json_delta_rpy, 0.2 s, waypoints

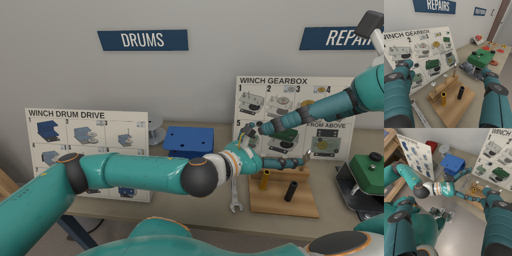R 237 -264 436, 52 38 -76, 38 -91 -20, 126, tips 0 -75 146, 12 74 147, -12 74 147. L 357 -299 251, 47 -85 -25, -87 -49 -1, 126, tips 0 75 145, 12 -74 147, -12 -74 147. Base. Camera 4 -74 648, 75 -6 -66, -13 -99 -6

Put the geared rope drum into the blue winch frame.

{"right": {"position": {"x": 18.3, "y": 8.1, "z": 2.9}, "rotation": {"roll": 2.4, "pitch": 1.7, "yaw": 0.5}}, "left": {"position": {"x": 0.4, "y": 0.1, "z": 0.6}, "rotation": {"roll": -0.1, "pitch": -0.6, "yaw": -0.1}}}
